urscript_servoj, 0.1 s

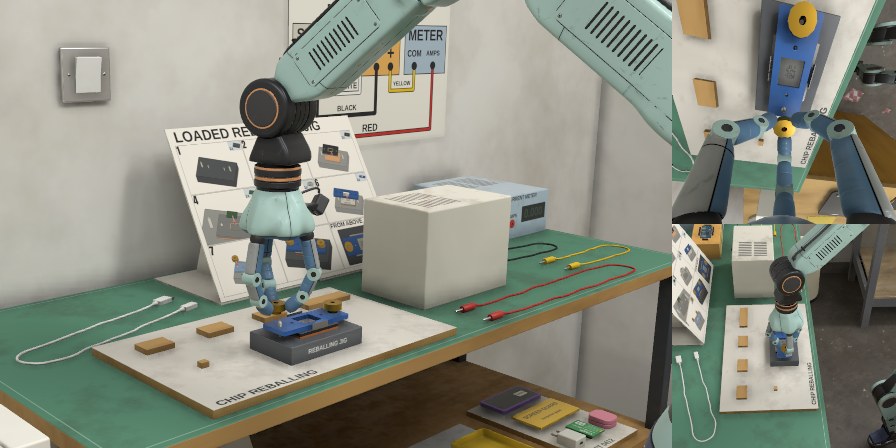R joints 2 37 86 1 49 -144, 554 -15 88, 0 1 -100, -79 61 0, 21, tips 0 -18 146, 16 9 146, -16 10 146. Torso joints 287. Camera -38 959 445, 45 -87 -22, -88 -47 2
servoj([0.0292, 0.6506, 1.5035, 0.0138, 0.8636, -2.5186])
rq_move(217)
set_thumb([0.000, -0.018, 0.146])
set_index([0.016, 0.009, 0.146])
set_middle([-0.016, 0.010, 0.146])
set_torso([0.287])

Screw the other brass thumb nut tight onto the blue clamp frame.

servoj([0.0406, 0.6557, 1.5023, 0.0154, 0.8623, -2.8339])
rq_move(243)
set_thumb([0.000, -0.012, 0.144])
set_index([0.009, 0.004, 0.143])
set_middle([-0.009, 0.006, 0.143])
